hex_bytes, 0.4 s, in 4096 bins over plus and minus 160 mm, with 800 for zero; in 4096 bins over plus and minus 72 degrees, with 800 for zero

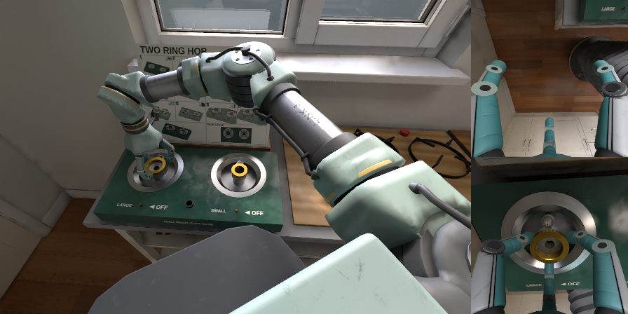R -242 481 389, 0 100 0, 80 0 -60, 59, tips 0 -37 146, 32 18 146, -34 18 146. L -501 275 118, 0 100 0, 90 0 43, 142, tips 0 82 147, 71 -41 147, -71 -41 147. Base. Head -25 49. Camera 561, 0 75 66, 100 0 0

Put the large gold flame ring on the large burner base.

7FD80D7E68008008008F580075A8218C387083573887D834800800800800800800000800800800800800800800800800800800800800800
